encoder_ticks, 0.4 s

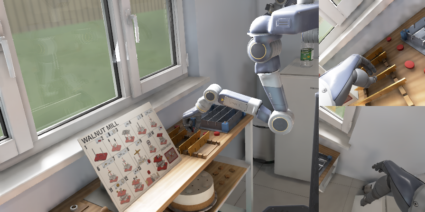R joints 74 84 -49 100 77 -96 18, 460 -374 422, 0 0 -100, 100 0 0, 96, tips 15 -12 123, 21 106 124, 4 106 125, -13 107 122, -28 104 102. L joints 6 -10 16 116 8 -66 -7, 400 312 85, 5 1 -100, -97 -25 -5, 8, tips 15 -35 125, 24 -58 125, 6 -58 125, -10 -40 66, -22 -39 60. Torso joints 616. Base. Camera -590 1290 706, 74 -59 -33, -65 -75 -10
2894,3008,1485,3188,2925,954,2257,96,15,-12,123,21,106,124,4,106,125,-13,107,122,-28,104,102,2114,1934,2234,3362,2140,1296,1968,8,15,-35,125,24,-58,125,6,-58,125,-10,-40,66,-22,-39,60,616,0,0,2048

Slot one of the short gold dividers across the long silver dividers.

2895,3008,1486,3189,2925,954,2257,96,15,-12,123,21,106,124,4,106,125,-13,107,122,-28,104,102,2162,1961,2312,3309,2229,1300,1830,8,14,-36,125,24,-58,125,6,-58,125,-10,-40,66,-21,-39,59,616,0,0,2048
